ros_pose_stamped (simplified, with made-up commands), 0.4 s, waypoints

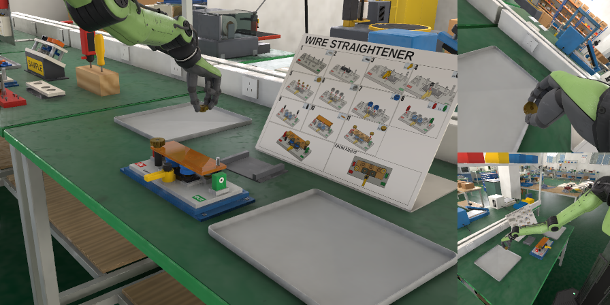R 607 -438 75, 0 0 -100, 78 -62 0, 22, tips 15 28 125, 24 66 126, 7 65 125, -11 42 56. Base. Camera -655 -609 423, 93 8 -35, 8 -100 1
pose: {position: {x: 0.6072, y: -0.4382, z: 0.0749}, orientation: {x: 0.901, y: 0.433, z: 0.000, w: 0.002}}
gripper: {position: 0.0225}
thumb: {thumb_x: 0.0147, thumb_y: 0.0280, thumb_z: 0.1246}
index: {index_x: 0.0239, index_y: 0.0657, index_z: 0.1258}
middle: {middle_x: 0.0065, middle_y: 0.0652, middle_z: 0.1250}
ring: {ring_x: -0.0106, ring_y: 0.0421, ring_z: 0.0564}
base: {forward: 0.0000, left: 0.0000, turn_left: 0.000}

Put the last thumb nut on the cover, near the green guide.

pose: {position: {x: 0.6073, y: -0.4377, z: 0.1097}, orientation: {x: 0.901, y: 0.434, z: 0.001, w: 0.001}}
gripper: {position: 0.0064}
thumb: {thumb_x: 0.0166, thumb_y: 0.0453, thumb_z: 0.1194}
index: {index_x: 0.0221, index_y: 0.0548, index_z: 0.1230}
middle: {middle_x: 0.0063, middle_y: 0.0582, middle_z: 0.1230}
ring: {ring_x: -0.0107, ring_y: 0.0422, ring_z: 0.0563}
